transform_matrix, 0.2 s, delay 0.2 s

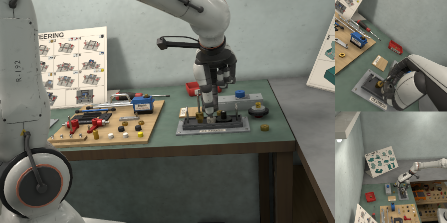R 540 -210 67, 2 0 -100, 98 19 2, 34, tips 22 37 176, 34 92 178, 8 93 178, -14 61 79, -31 59 72. Base. Camera -377 -433 400, 88 33 -34, 31 -94 -11
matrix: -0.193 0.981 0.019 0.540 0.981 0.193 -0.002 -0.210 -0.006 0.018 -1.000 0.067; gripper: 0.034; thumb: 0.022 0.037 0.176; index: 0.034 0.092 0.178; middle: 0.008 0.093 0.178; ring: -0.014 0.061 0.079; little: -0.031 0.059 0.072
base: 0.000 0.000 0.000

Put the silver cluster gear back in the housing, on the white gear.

matrix: -0.194 0.981 0.018 0.541 0.981 0.194 -0.002 -0.212 -0.005 0.018 -1.000 0.058; gripper: 0.019; thumb: 0.023 0.051 0.173; index: 0.033 0.086 0.176; middle: 0.009 0.087 0.176; ring: -0.014 0.062 0.079; little: -0.030 0.059 0.072
